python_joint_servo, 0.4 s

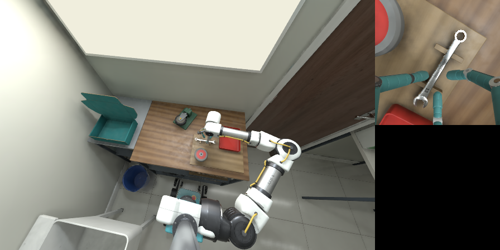R joints 103 33 -100 119 94 -82 81, 512 -49 59, 0 0 -100, 100 6 0, 34, tips 0 -23 199, 20 12 200, -20 12 200. Torso joints 302. Camera 106 9 970, 47 11 -87, 23 -97 0
arm.servo_j([1.805, 0.581, -1.744, 2.074, 1.646, -1.439, 1.418])
arm.gripper.move(0.034)
arm.move_thumb(0.000, -0.023, 0.199)
arm.move_index(0.020, 0.012, 0.200)
arm.move_middle(-0.020, 0.012, 0.200)
torso.move(0.302)

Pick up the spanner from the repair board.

arm.servo_j([1.768, 0.565, -1.794, 2.064, 1.585, -1.388, 1.420])
arm.move_thumb(0.000, -0.023, 0.200)
torso.move(0.301)
